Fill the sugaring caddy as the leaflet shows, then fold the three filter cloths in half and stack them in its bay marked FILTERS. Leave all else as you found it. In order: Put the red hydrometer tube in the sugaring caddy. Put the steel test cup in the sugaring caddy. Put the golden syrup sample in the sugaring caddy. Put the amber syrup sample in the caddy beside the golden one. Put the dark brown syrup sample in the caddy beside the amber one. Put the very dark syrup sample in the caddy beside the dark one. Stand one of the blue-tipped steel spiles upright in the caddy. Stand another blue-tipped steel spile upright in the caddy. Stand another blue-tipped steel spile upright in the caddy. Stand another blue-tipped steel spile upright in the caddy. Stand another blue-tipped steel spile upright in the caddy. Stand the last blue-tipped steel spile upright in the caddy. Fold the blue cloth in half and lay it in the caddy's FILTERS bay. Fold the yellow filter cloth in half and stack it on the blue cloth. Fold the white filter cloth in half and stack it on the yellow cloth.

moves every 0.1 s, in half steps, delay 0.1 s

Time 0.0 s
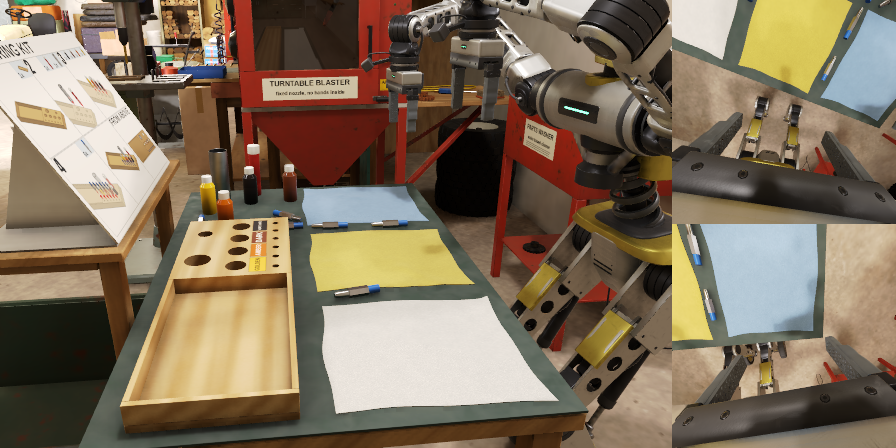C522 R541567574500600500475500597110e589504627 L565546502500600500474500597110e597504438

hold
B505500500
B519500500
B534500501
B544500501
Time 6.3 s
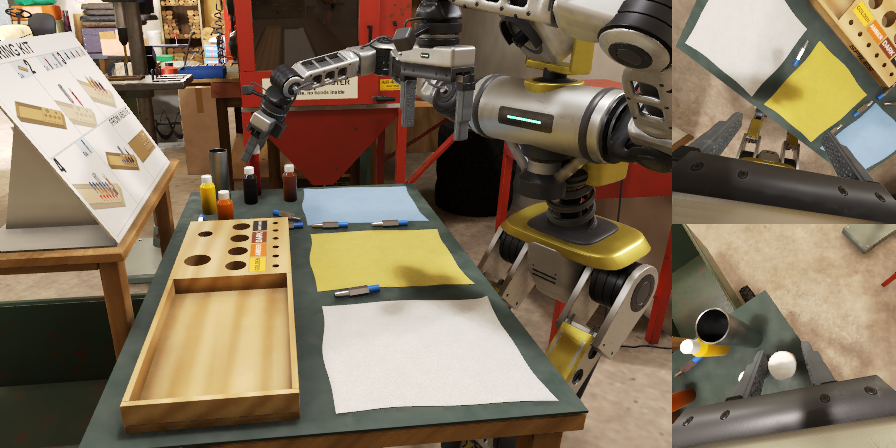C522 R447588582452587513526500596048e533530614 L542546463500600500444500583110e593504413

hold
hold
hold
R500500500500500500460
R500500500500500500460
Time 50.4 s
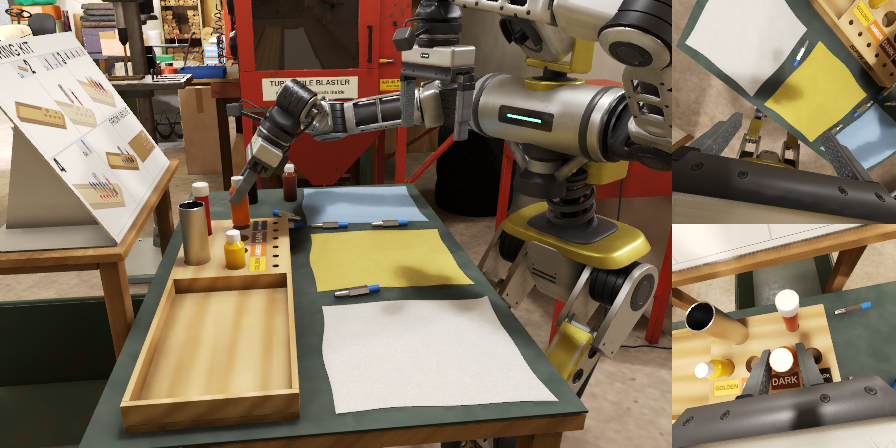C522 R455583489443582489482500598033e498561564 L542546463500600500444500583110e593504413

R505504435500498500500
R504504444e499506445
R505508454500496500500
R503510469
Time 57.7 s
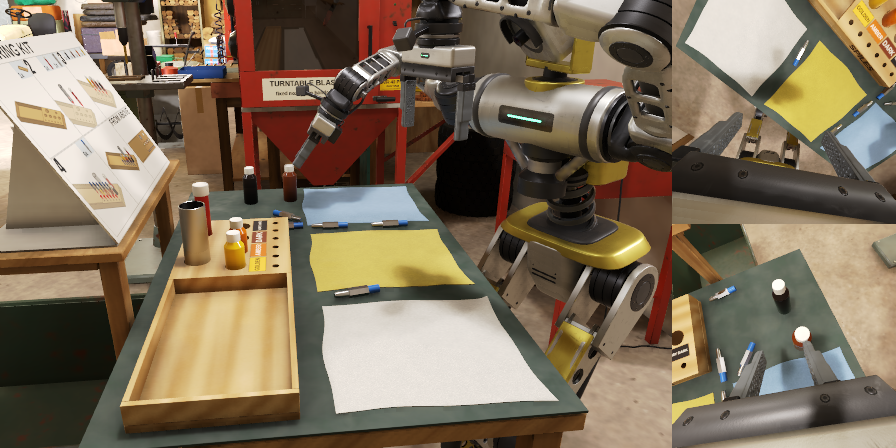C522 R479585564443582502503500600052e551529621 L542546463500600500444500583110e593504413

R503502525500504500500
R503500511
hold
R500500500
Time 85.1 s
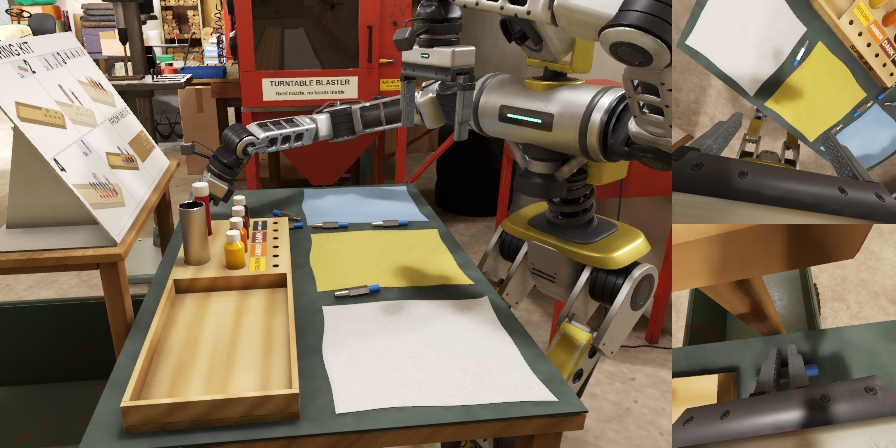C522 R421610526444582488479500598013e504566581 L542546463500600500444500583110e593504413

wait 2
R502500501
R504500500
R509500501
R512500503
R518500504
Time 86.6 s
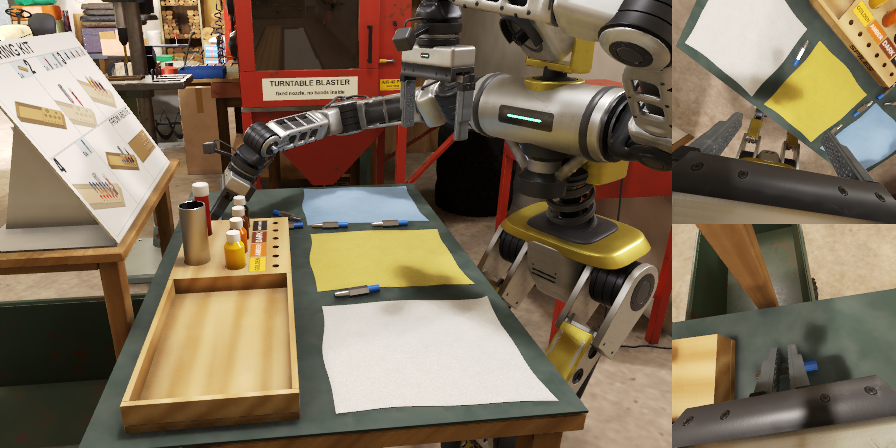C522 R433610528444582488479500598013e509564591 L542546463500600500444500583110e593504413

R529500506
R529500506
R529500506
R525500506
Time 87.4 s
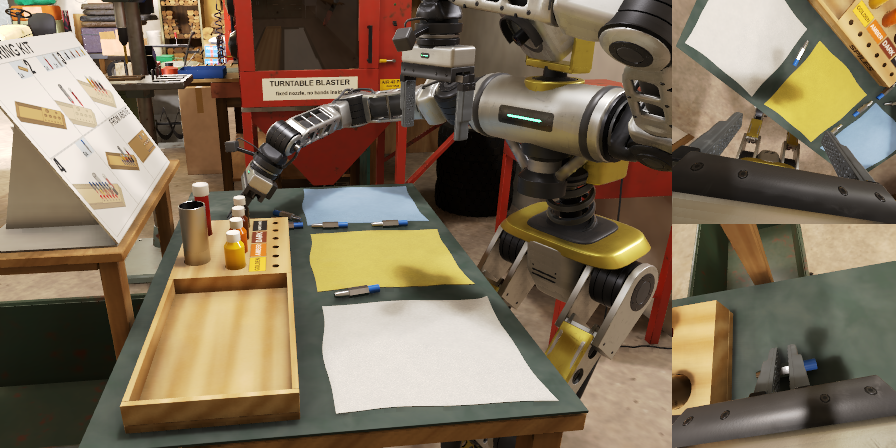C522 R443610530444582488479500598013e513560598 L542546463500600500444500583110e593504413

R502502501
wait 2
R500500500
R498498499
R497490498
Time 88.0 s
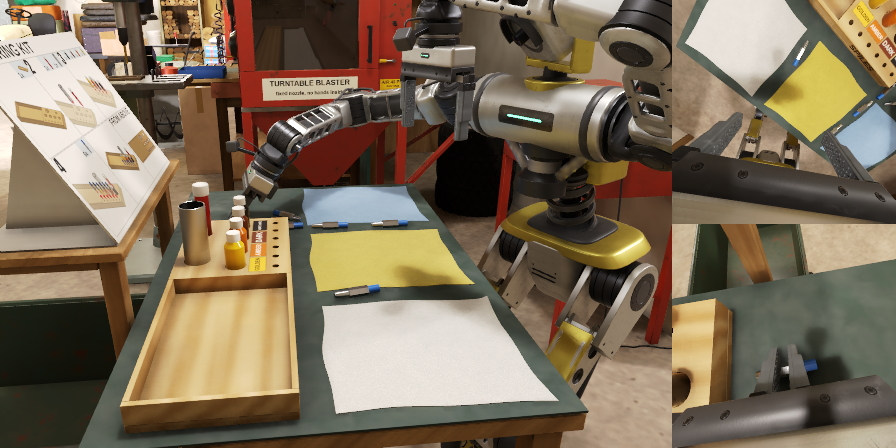C522 R444610531444582488479500598013e513560598 L542546463500600500444500583110e593504413

R498478499
R502468501
R503460502500500500504
R505458503497504498500
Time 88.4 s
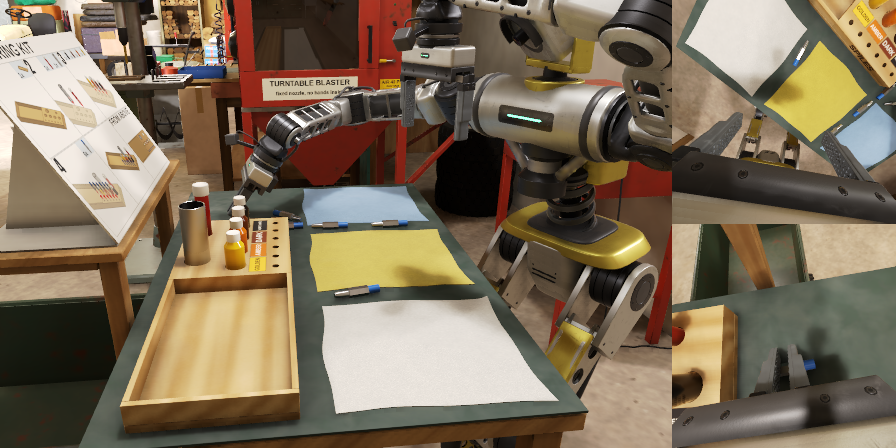C522 R444605531444582488479500598013e513559598 L542546463500600500444500583110e593504413

R507464504496508495500
R506474506493512489500
R505486508491516485500
R502494508489520484500
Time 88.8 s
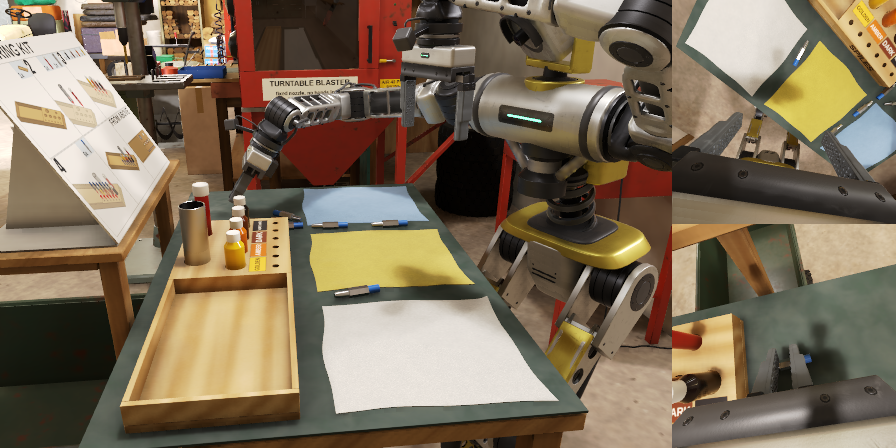C522 R445598532448585488486505599017e513557599 L542546463500600500444500583110e593504413

R502498508488522481503
R502500508487524480500
R502500508487524480503
R502500508488524481500
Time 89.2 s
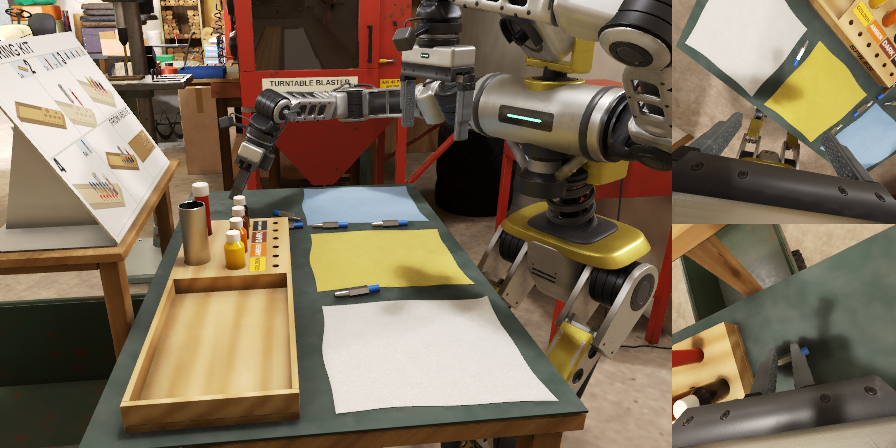C522 R446598534458590488504515599021e512557597 L542546463500600500444500583110e593504413

R502500508488524481500
R500500507487524480500
R500500507487524480500
R502500508488524481500
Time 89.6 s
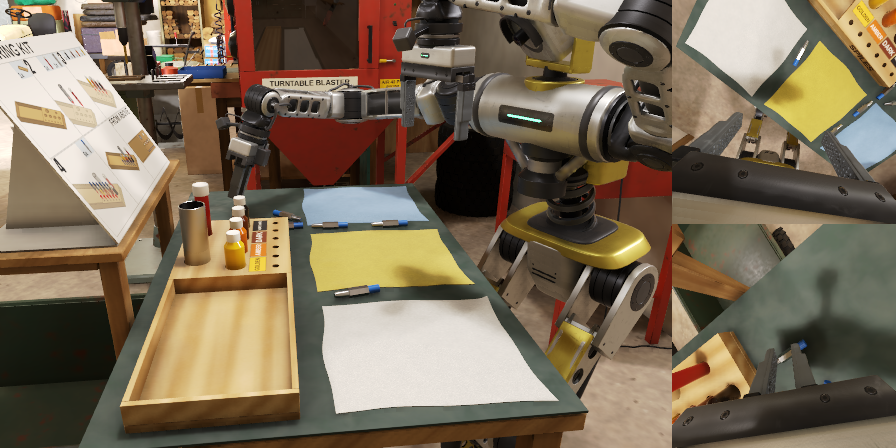C522 R446597535470594486524522594021e511558596 L542546463500600500444500583110e593504413

R502500508488522481503
R500500507487522480500
R500498507487524480500
R502498508488524481500
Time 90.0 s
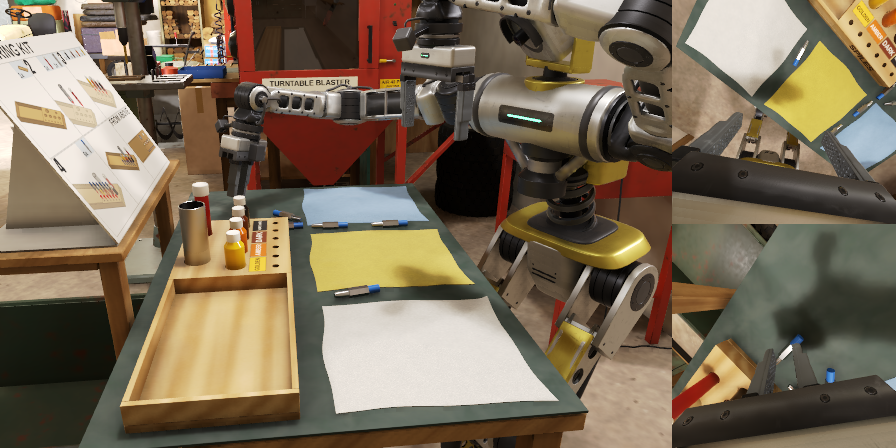C522 R446597537481596481544526586024e510558594 L542546463500600500444500583110e593504413

R501498506488524481503
R501498506487524480500
R501498506487524480500
R501498506488522481500
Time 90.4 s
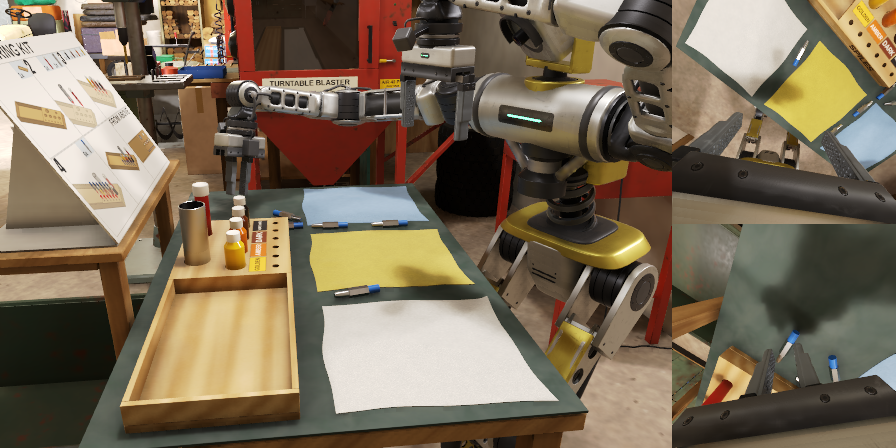C522 R446597538492596474562525574027e509559593 L542546463500600500444500583110e593504413

R501498506488522481500
R500498507486524482500
R500498507486524482503
R500498507488524481500
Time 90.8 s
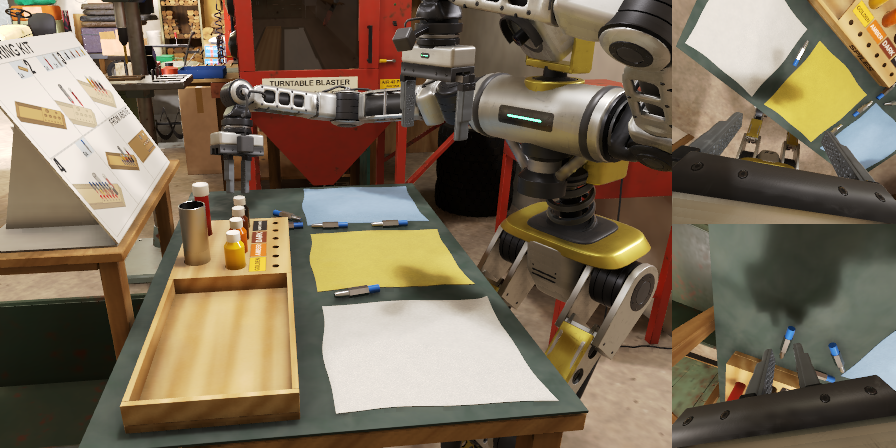C522 R447596540500594465577522560027e509559592 L542546463500600500444500583110e593504413

R501498506488524481503
R500496504487524480500
R499496506487524480500
R500496504487522480500
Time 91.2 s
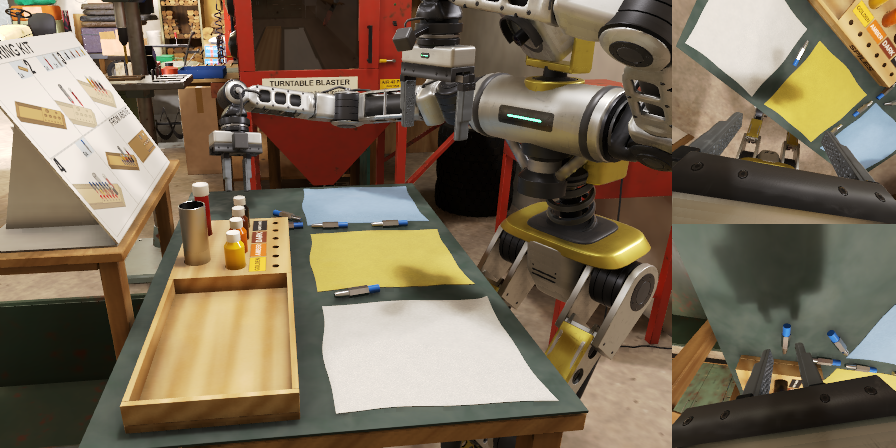C522 R447596541506590458588515545032e509559592 L542546463500600500444500583110e593504413

R500498504488522481500
R501500503490522482500
R500504500489520484503
R500512496491514488500
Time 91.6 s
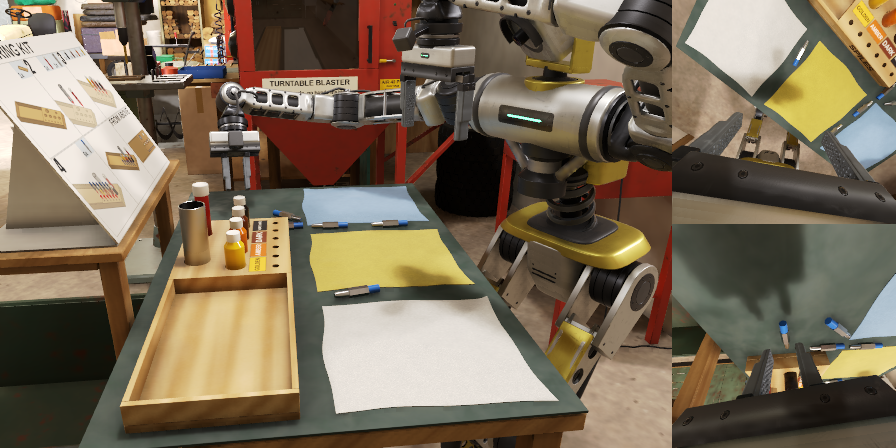C522 R447595542511584447596504527033e509560592 L542546463500600500444500583110e593504413

R503520488495508492500
R503524483
R503524483
R503520488
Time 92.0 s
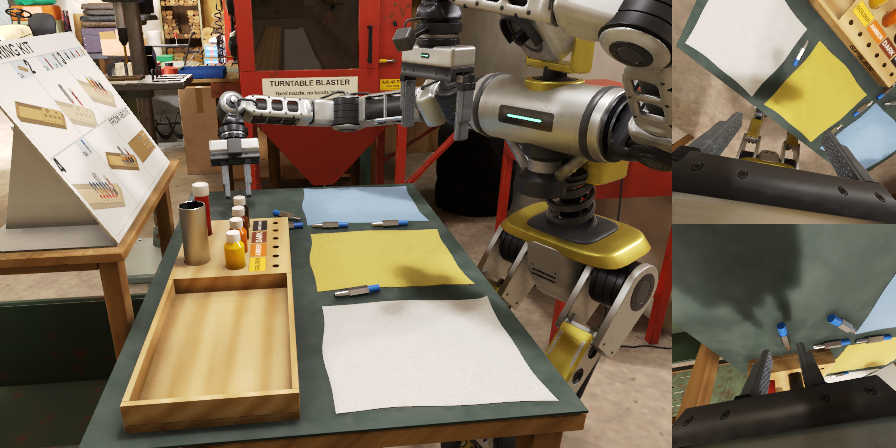C522 R447599539512582444598500521035e509562591 L542546463500600500444500583110e593504413

R501512491
R500504496
hold
hold
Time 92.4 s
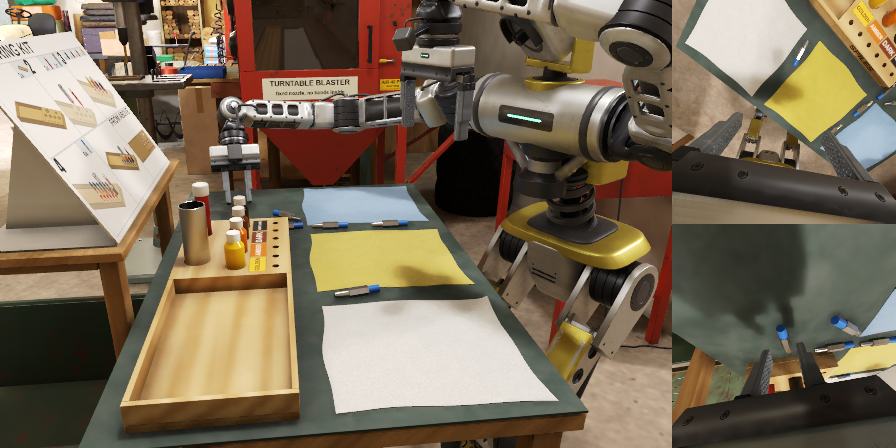C522 R447602537512582444598500521035e509563591 L542546463500600500444500583110e593504413

hold
R500502500
R501504498
R501508494
R503512492500502500497
R503518488
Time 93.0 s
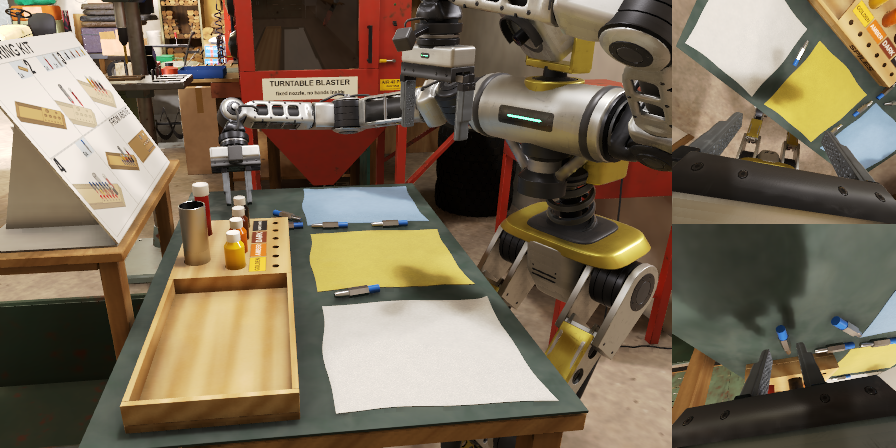C522 R448603537512582444598500521035e509563591 L542546463500600500444500583110e593504413

R503518488
R504518486
R506520487
R505518489
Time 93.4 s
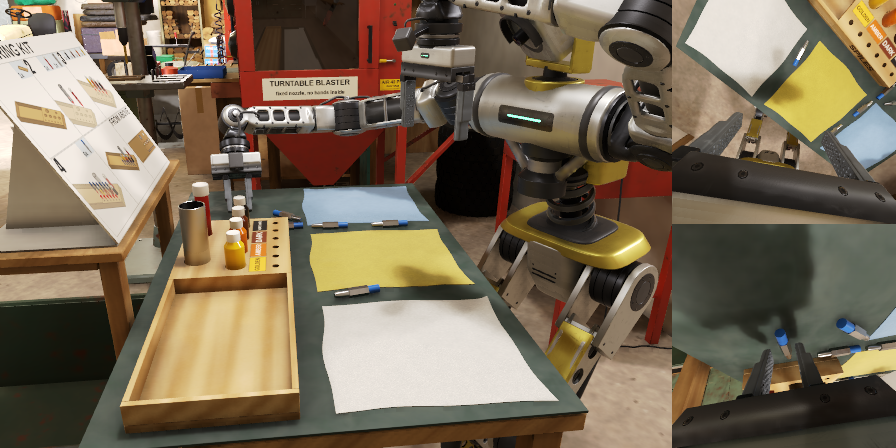C522 R448606535512582444598500520032e509565591 L542546463500600500444500583110e593504413

R502514489
R501510494
R502506497
R501502498
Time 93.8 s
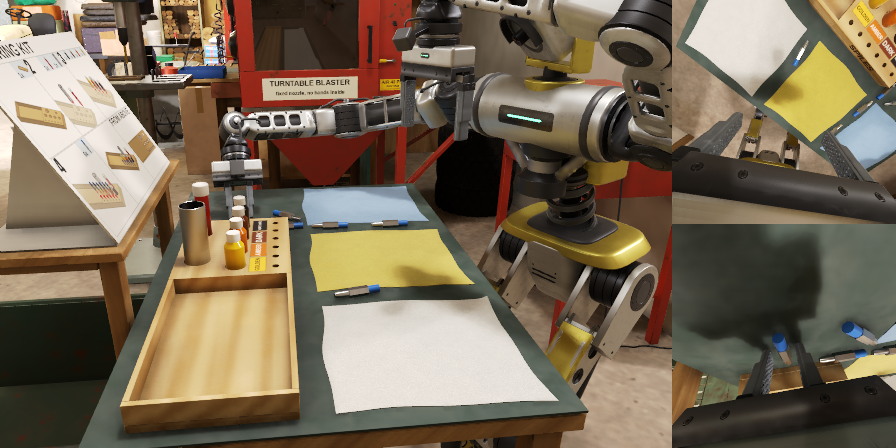C522 R449610532512582444598500521032e509566590 L542546463500600500444500583110e593504413

hold
hold
R500500500500502500468
hold
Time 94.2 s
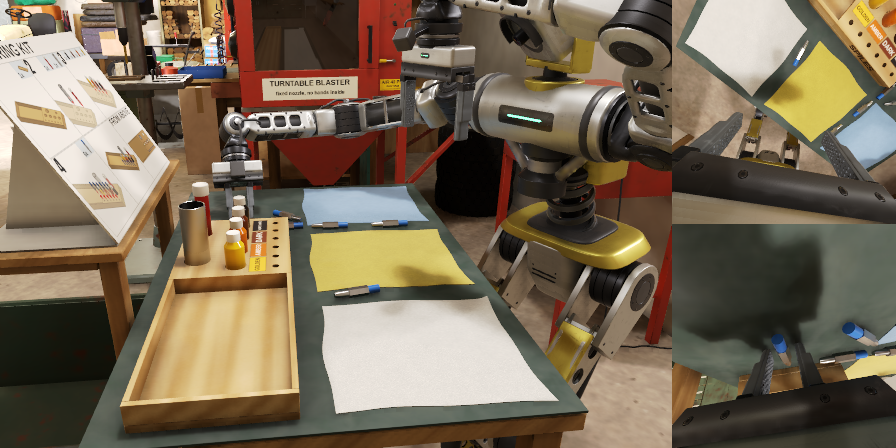C522 R449610532512582444598500520027e509566590 L542546463500600500444500583110e593504413

hold
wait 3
R499494502
R501488503
R500478504
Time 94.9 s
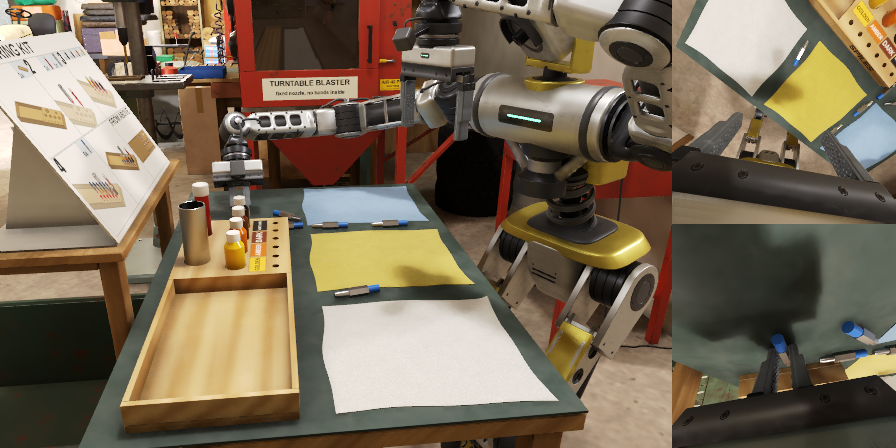C522 R449609532511582444598500520016e510566591 L542546463500600500444500583110e593504413

R501470506
R503458507500498500500
R503452507499498502500
R505456503501496506500
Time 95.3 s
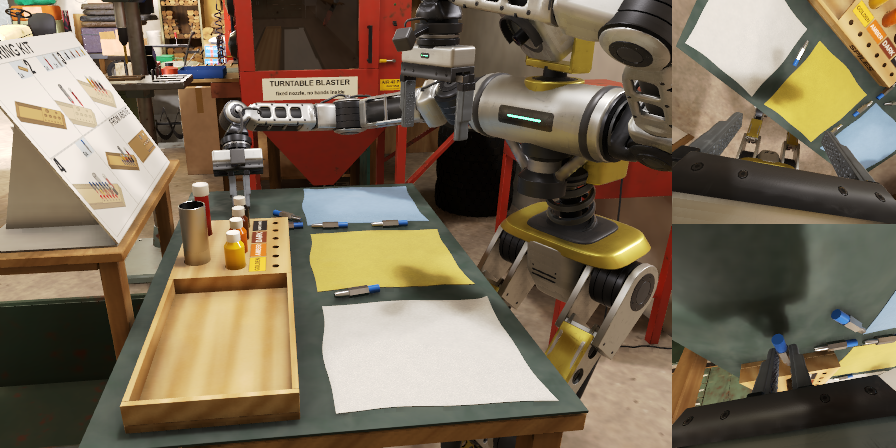C522 R449603533511582444598500520016e510564592 L542546463500600500444500583110e593504413

R510462499505492508500
R514472492509486512500
R516480489510484518500
R518488483511482521500
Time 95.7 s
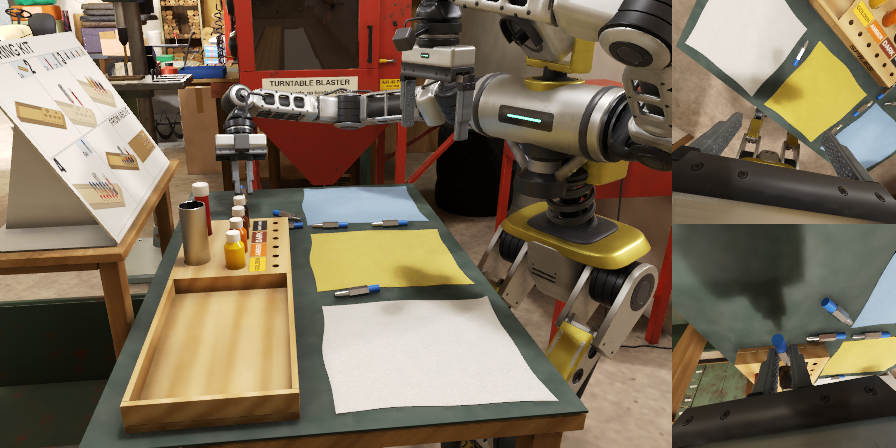C522 R452595533509585448596507528016e510561594 L542546463500600500444500583110e593504413

R520490479511480524500
R520492479513478525500
R519492481513480525500
R519492481512480522500
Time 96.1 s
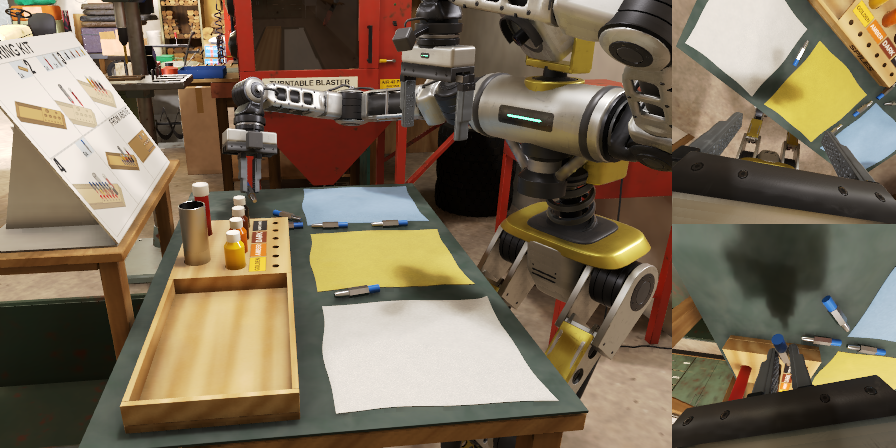C522 R456593529500590457588520543016e511559596 L542546463500600500444500583110e593504413

R520490479512478522500
R520490479511478524500
R520490479513480525500
R519490481513480525500
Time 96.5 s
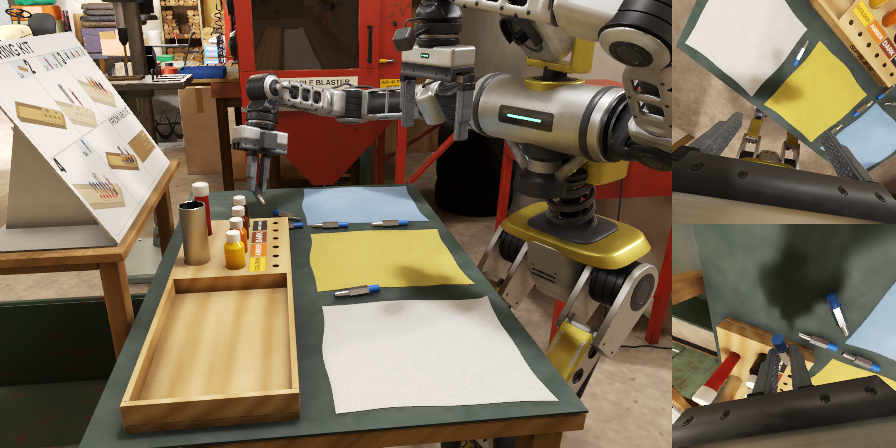C522 R460591524490593465576530558016e511558596 L542546463500600500444500583110e593504413

R518490478512478522500
R518490478512478522500
R518490478513480525500
R520490479513480525500
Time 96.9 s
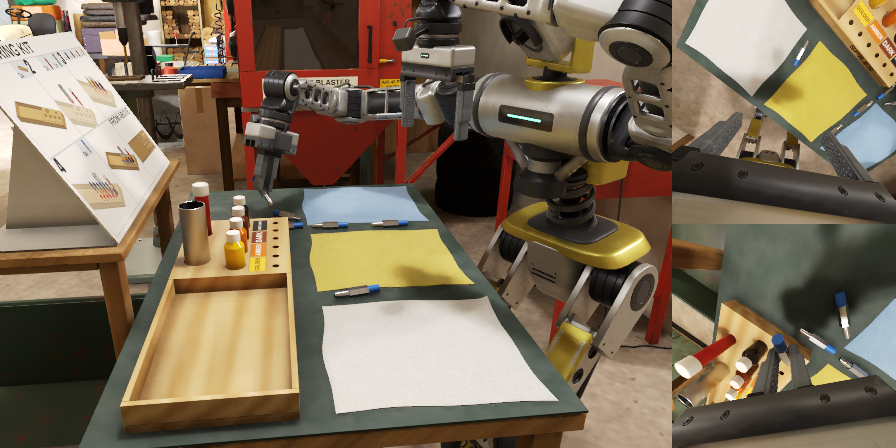C522 R464588520479593471560536572016e511558595 L542546463500600500444500583110e593504413

R520490479511480524500
R518488478512478522500
R518488476514478523500
R516490475513480525500
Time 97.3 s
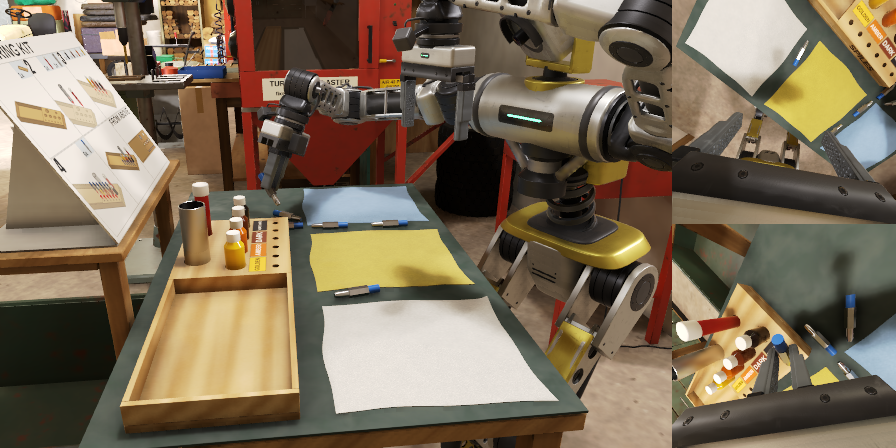C522 R468586515466591476541537583016e510558594 L542546463500600500444500583110e593504413

R515492472513480525500
R512494470511480524500
R509496463511478524500
R507498459514478523500
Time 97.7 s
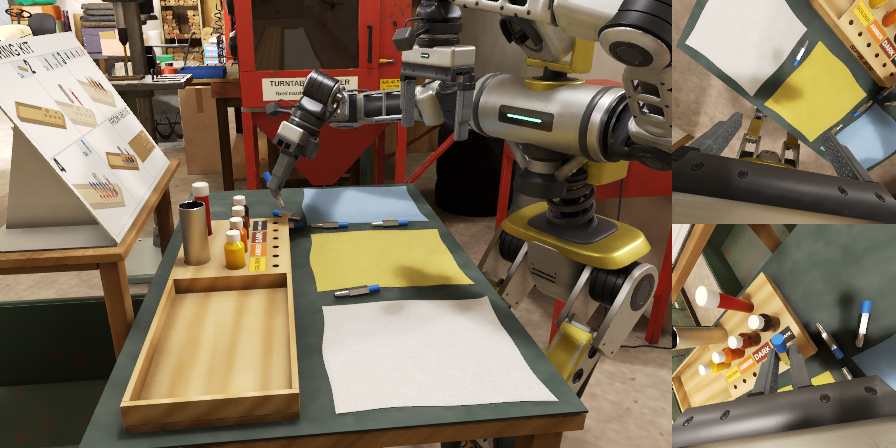C522 R471584509454586477521535591016e507560590 L542546463500600500444500583110e593504413

R504498455514480523500
R502498454513480525500
R502500454513480525500
R504500453511478524500
